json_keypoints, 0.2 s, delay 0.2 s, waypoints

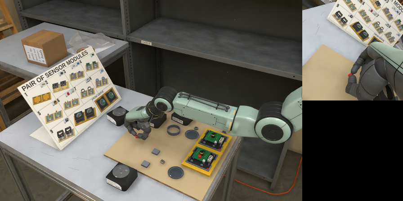R 787 -80 48, 4 -1 -100, 95 -31 4, 0, tips 22 42 129, 25 67 131, 8 52 82, -14 50 72. Base. Camera 416 696 829, 30 -76 -58, -94 -34 -3
{"arm": {"points": [782.6, -78.9, 168.1, 777.4, -77.3, 47.9, 796.3, -83.6, 48.6], "thumb": [22.4, 42.2, 128.6], "index": [24.6, 66.8, 130.8], "middle": [8.2, 52.3, 81.9], "ring": [-13.5, 49.6, 72.0]}, "base": [0.0, 0.0, 0.000]}

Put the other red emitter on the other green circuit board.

{"arm": {"points": [708.1, -106.2, 178.2, 702.1, -104.7, 57.9, 721.3, -111.0, 58.6], "thumb": [23.4, 47.2, 126.6], "index": [25.6, 62.8, 128.8], "middle": [8.2, 53.3, 80.9], "ring": [-13.5, 48.3, 73.7]}, "base": [0.7, 0.0, 0.000]}
